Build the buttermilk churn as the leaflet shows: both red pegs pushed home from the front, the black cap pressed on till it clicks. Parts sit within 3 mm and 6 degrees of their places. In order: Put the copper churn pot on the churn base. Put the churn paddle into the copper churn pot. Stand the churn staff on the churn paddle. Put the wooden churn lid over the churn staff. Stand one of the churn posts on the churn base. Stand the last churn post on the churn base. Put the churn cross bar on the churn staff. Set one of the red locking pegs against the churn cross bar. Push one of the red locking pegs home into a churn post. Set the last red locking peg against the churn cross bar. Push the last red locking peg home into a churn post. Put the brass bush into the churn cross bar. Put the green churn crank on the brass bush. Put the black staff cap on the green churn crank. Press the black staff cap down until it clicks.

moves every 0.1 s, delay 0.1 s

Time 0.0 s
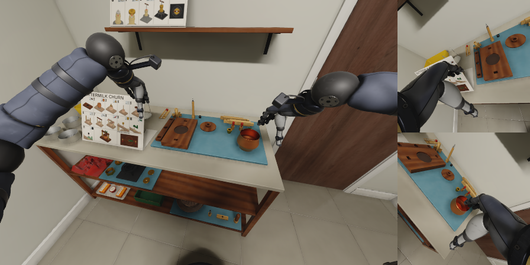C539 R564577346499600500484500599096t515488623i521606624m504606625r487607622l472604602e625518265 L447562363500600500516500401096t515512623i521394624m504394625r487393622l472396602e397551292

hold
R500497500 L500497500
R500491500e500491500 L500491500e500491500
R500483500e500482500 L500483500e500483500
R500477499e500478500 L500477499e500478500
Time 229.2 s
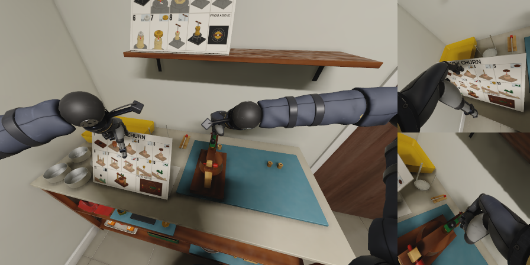C539 R517589358493597521469478592000t521544580i518547624m506543574r490540567l478538560e605530305 L433585337500600500542500409096t515513623i524394624m506394625r490460566l479461559e376549269

R500491500
hold
hold
hold
Rt500500502i499504501
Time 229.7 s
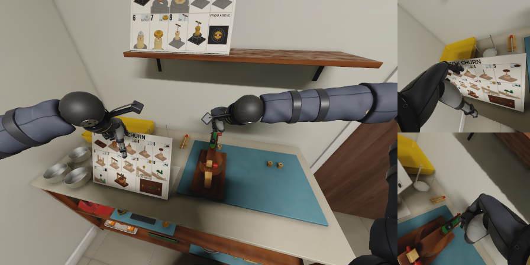C539 R517584358493597521469478592000t521544580i518547624m506543574r490540567l478538560e605529304 L433585337500600500542500409096t515513623i524394624m506394625r490460566l479461559e376549269

Rt499498518i497518504
Rt497481538i497533504
Rt495458540i498550499l501501500
Rt496449523
Rt497464506i500528495
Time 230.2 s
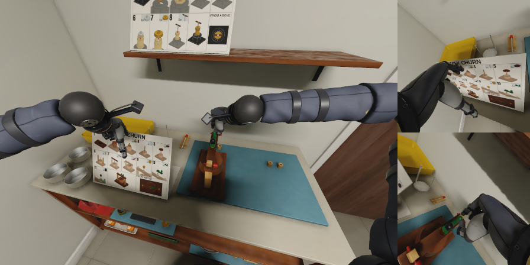C539 R517585358493597521469478592006t519535610i515570629m506543574r490540567l478538560e605529304 L433585337500600500542500409096t515513623i524394624m506394625r490460566l479461559e376549270

Rt499482499
Rt499493499
Rt500497499
Rt500508501i500495501
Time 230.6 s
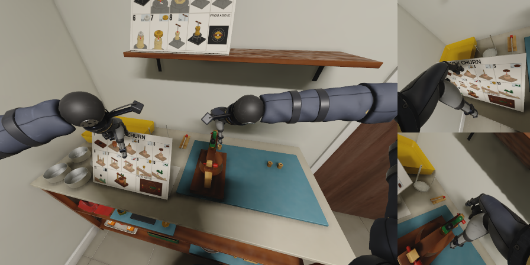C539 R517585358493597521469478592069t515490624i515604624m506543574r490540567l478539560e605529304 L433585337500600500542500409096t515513623i524394624m506394625r490460566l479461559e376549270

Rt500514501i500488501
Rt500515501i500487501
Rt500512500i500488500
Rt500512500i500488500
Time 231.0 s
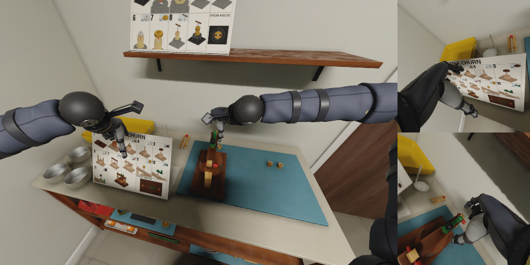C539 R517585358493597521469478592051t515502625i515593625m506543574r490540567l478539560e605529304 L433585337500600500542500409096t515513623i524394624m506394625r490460566l479461559e376549270

Rt500513500i500488500
Rt500512500i500488500
Rt500510500i500488500
Rt500508500i500495500
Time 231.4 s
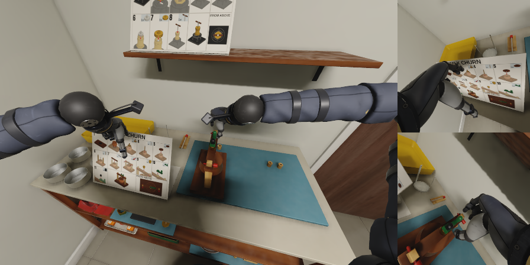C539 R517585358493597521469478592029t515516625i515578625m506543574r490540567l478539560e605529304 L433585337500600500542500409096t515513623i524394624m506394625r490460566l479461559e376549270

Rt500502500i500495500
Rt500503500i500496500
Rt501504499i501493499r500500499
Rt501515496i502484496m500500497r500500497l501500498
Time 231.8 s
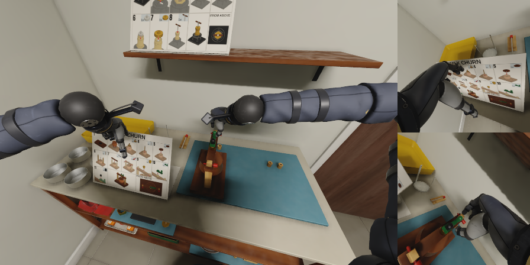C539 R517585358493597521469478592020t515523625i515572625m506543574r490540567l478539560e605529304 L433585337500600500542500409096t515513623i524394624m506394625r490460566l479461559e376549270

Rt500505499i500495499m500501500r500500499l501500500
Rt500509498i500492498m500501498r500500498l500500498
Rt499492502i498509502m500500502r500500501l500500501
hold
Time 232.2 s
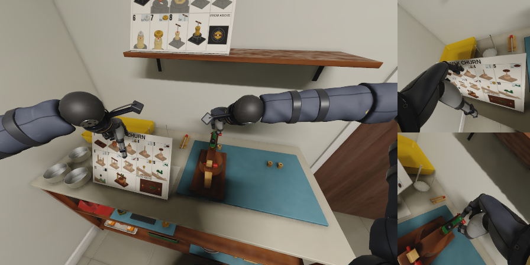C539 R517585358493597521469478592005t516532623i516561624m506544573r490540565l479539559e605529304 L433585337500600500542500409096t515513623i524394624m506394625r490460566l479461559e376549270

Rm500500502
hold
hold
hold
hold
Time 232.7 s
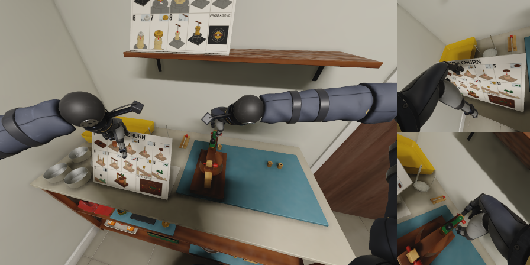C539 R517585358493597521469478592016t515525624i515569625m506544575r490540566l479539559e605529304 L433585337500600500542500409096t515513623i524394624m506394625r490460566l479461559e376549270

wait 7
R500501500498500500500
R500502501497500499500
R499503501497500499500
R499503501497500499500
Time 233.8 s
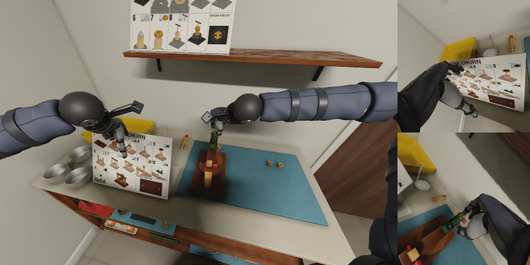C539 R517585359494598519469480593016t515525624i515569625m506544575r490540566l479539559e605529304 L433585337500600500542500409096t515513623i524394624m506394625r490460566l479461559e376549270

R499502501496500499500e495495501
R499502501496500499500
R500502501496500499500
R500502501497500499500
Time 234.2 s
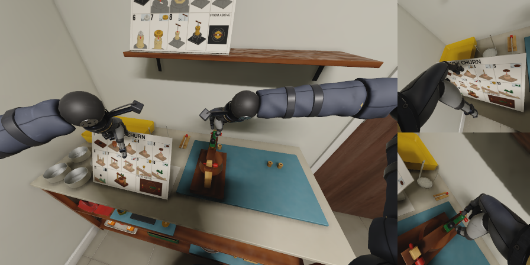C539 R516586359495599513469486594016t515525624i515569625m506544575r490540566l479539559e603527305 L433584337500600500542500409096t515513623i524394624m506394625r490460566l479461559e376549270

R499503501497500499500
R499503501496500498500
R499502501496500498500
R499502502497500499500
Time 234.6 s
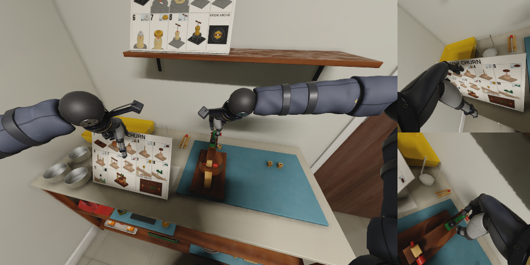C539 R516587359497600508468491595016t515525624i515569625m506544575r490540566l479539559e601527306 L433584337500600500542500409096t515513623i524394624m506394625r490460566l479461559e376549269

R500503501497500499500
R500503501496500499500
R500503501497500499500
R500505501498500499500
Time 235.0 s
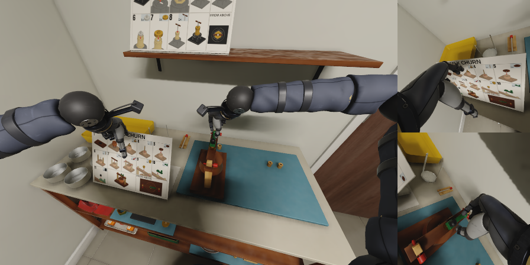C539 R516589359499600502468498595016t515525624i515569625m506544575r490540566l479539559e599527307 L433584337500600500542500409096t515513623i524394624m506394625r490460566l479461559e376549270

R500509500498500499500
R500513500
R500514500
R500515500
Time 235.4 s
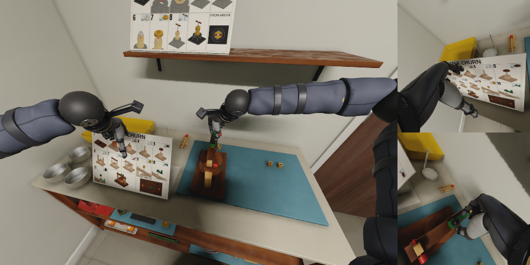C539 R516593360500600500468500595016t515525624i515569625m506544575r490540566l479539559e599528308 L433584337500600500542500409096t515513623i524394624m506394625r490460566l479461559e376549270

R500514500e498503503
R500512500
R500508500
R500503500
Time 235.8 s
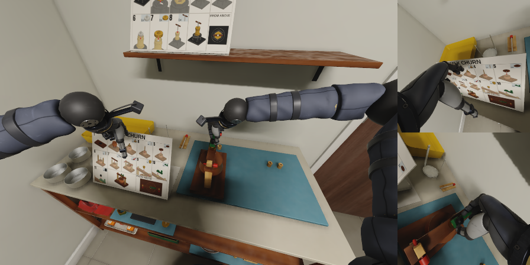C539 R516599360500600500468500595016t515525624i515569625m506544575r490540566l479539559e598530310 L433585337500600500542500409096t515513623i524394624m506394625r490460566l479461559e376549270

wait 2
Rt500506500i500496500
hold
Ri500496500
Rt500504500i500495500
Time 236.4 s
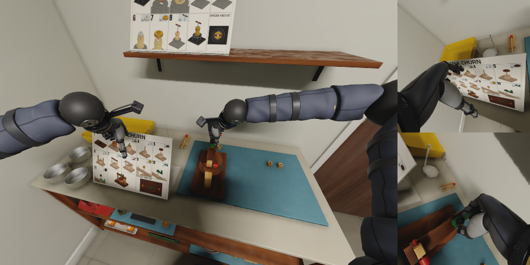C539 R516599360500600500468500595011t515529624i515566625m506543575r490540566l479539559e598531310 L433585337500600500542500409096t515513623i524394624m506394625r490460566l479461559e376549270

Rt500504500
Rt500504500i500495500
Rt501503499i501497499
Rt501508497i501492497m500500498r500500498l500500498
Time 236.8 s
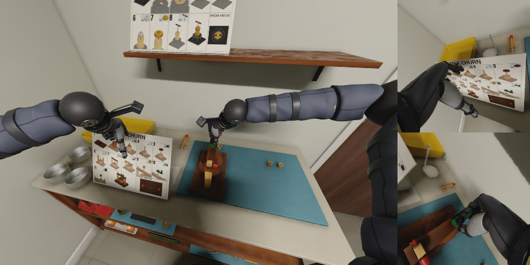C539 R516599360500600500468500595007t515531625i515563626m506543575r490540566l479539559e598531310 L433585337500600500542500409096t515513623i524394624m506394625r490460566l479461559e376549270

Rt501514495i502487495m500500497r500500497l501500497
Rt501515495i502486495m500500497
Rm500500497r500500497l501501497
Rm500500497r500500497
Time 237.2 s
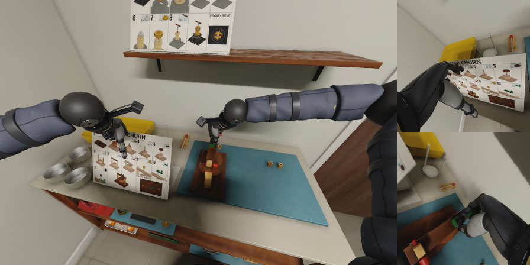C539 R516599360500600500468500595004t515533624i515561625m506544572r490540563l479539557e598531310 L433585337500600500542500409096t515513623i524394624m506394625r490460566l479461559e376549269

Rm500500497l500500498
R500499500m500500497r500501497l500500498
hold
Rm500500497r500501497l500501498
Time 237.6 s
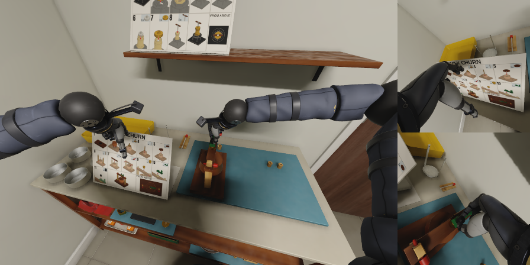C539 R516599360500600500468500595004t515533624i515561625m506544568r490540560l479540554e598531310 L433585337500600500542500409096t515513623i524394624m506394625r490460566l479461559e376549270

hold
Rm500500497r500501498l500501498
hold
Rm500501498r500501499l500501499
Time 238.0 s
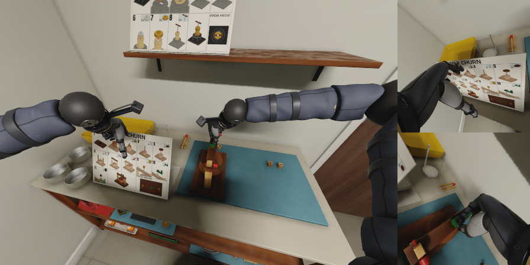C539 R516599360500600500468500595005t515533624i515561625m506544565r490541557l478541552e598531310 L433585337500600500542500409096t515513623i524394624m506394625r490460566l479461559e376549270

R500500499501500501500
hold
R501501499501500501500
R501501499501500501500
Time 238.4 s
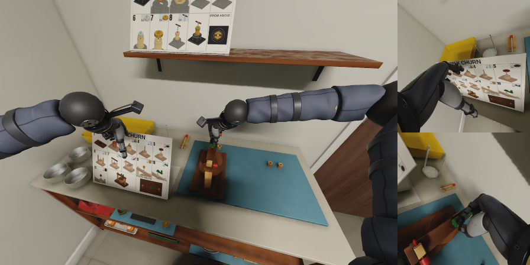C539 R516599360499600501468499595005t515533624i515561625m506545563r490542556l478542551e598531309 L433585337500600500542500409096t515513623i524394624m506394625r490460566l479461559e376549270

R500502498501500501500
R500501498501500501500
R501501499501500501500
R501501499501500501500
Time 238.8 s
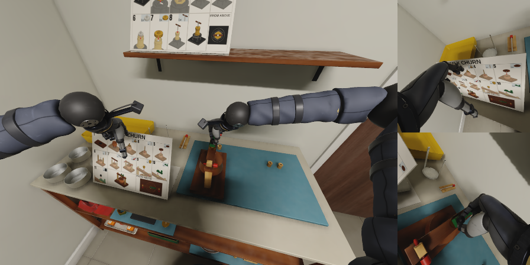C539 R516600359498600503468497595005t515533624i515561625m506545563r490542556l478542551e600532309 L433585337500600500542500409096t515513623i524394624m506394625r490460566l479461559e376549269

hold
R500501500
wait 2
Rt502510497i502490497r500501500
Rt500503499i500497499r500501500
Rt500499500i500501500r500499500
Rt500498500i500502500r500499500
Rt500497500i500503500
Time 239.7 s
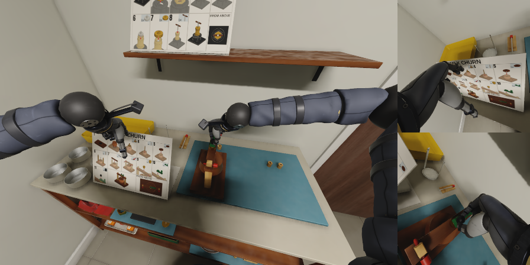C539 R516600359497600503468496595007t515532624i515563625m506545563r490542556l478542551e600532309 L433585337500600500542500409096t515513623i524394624m506394625r490460566l479461559e376549270

Rt500496500i500504500
Rt500496500m500500501
Rt500496500m500500502r500498503l500500503
Ri499501500m500500506r500499506l501498505
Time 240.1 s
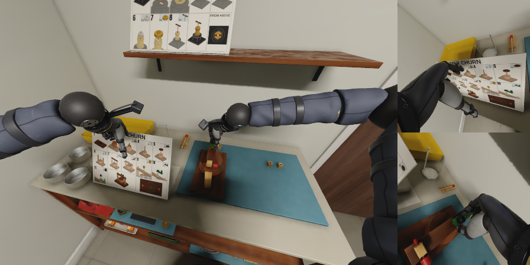C539 R516600359497600503468496595013t515528624i515567625m506545564r490542556l478542551e600532309 L433585337500600500542500409096t515513623i524394624m506394625r490460566l479461559e376549269

Ri499501500m500500506l501497504
Ri500501500m500499504r500500503l501498504
Rm500500502r500500502l500500503
R500498500m500500502r500500502l500500503
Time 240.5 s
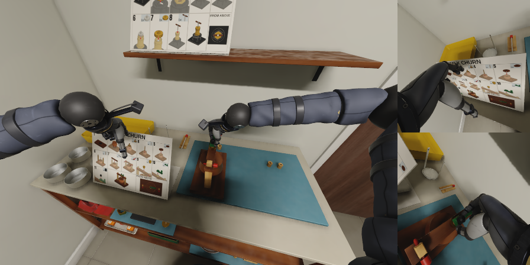C539 R516600359497600503468496595016t515526624i515568625m506544570r490540562l479539556e600532309 L433585337500600500542500409096t515513623i524394624m506394625r490460566l479461559e376549269

R500491500m500500502r500500502
R500485500501500500500m500500502r500500502
R500486499504500501500m500500502r500500502
R501490498506500501500l500500501
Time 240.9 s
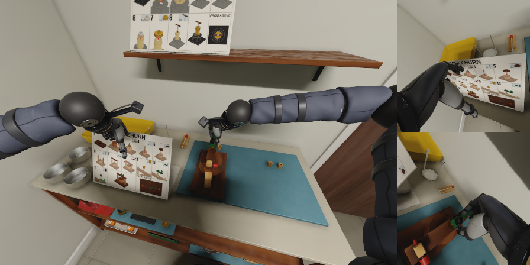C539 R516598359497600504469496595016t515526624i515569625m506544571r490540564l479539559e600531308 L433585337500600500542500409096t515513623i524394624m506394625r490460566l479461559e376549269

R502493497508500502500m500500502
R502495497510500502500
R501497498509500502500e505501496
R500498498506500502500
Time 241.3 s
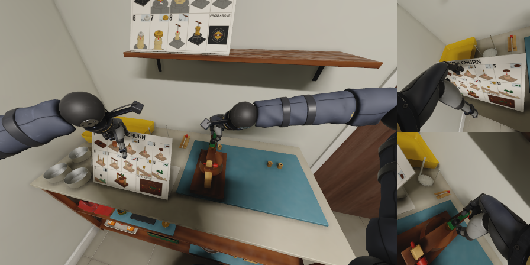C539 R517593359494599516469483593016t515526624i515569625m507544574r490540566l478539560e604532306 L433585337500600500542500409096t515513623i524394624m506394625r490460566l479461559e376549270

hold
hold
Rt500499501
Rt506502501i500504501m500500501
Rt531517497i499526500m499500517r499499508l501499502
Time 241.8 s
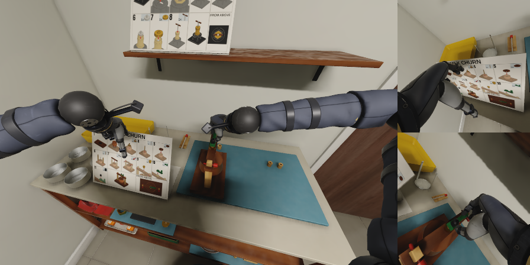C539 R517592358493597521469478592016t515525624i515569625m507544574r490540566l478539560e605531305 L433584337500600500542500409096t515513623i524394624m506394625r490460566l479461559e376549269

Rt548536483i503552490m497531547r498511537l500500516
Rt544553467i508561477m496584542r494555553l492526541
Rt516558457i509544475m499603509r493598525l480568533
Rt489547464i508521483m501573484r495587496l479579506
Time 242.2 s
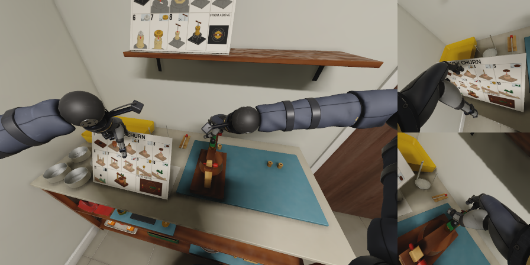C539 R517592358493597521469478592025t564558610i518619617m503576623r488553606l479541581e604531305 L433584337500600500542500409096t515513623i524394624m506394625r490460566l479461559e376549270

Rt487525481m502528483l487551488
Rt493508494i501500501m501507493l498516491
Rt500492506i494477519m499478513r500496503l499503498
Rt494478512i490443528m499427514r502454518l503478512
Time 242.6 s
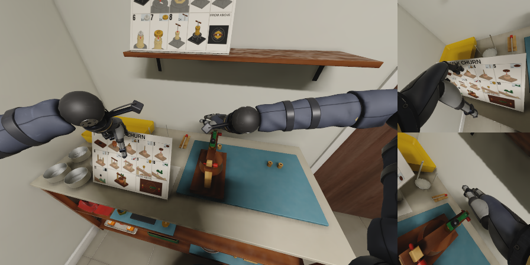C539 R517592358493597521469478592027t558603575i526640600m504649607r483639603l459616591e604531305 L433584337500600500542500409096t515513623i524394624m506394625r490460566l479461559e376549270

Rt484464512i492425521m501402480r505412498l513438505
Rt471456501i498434506m503425453r506415460l518427478
Rt473464494i502462497m502469456r505451447l513450458
Rt481478495i501484497r502488466l508483467
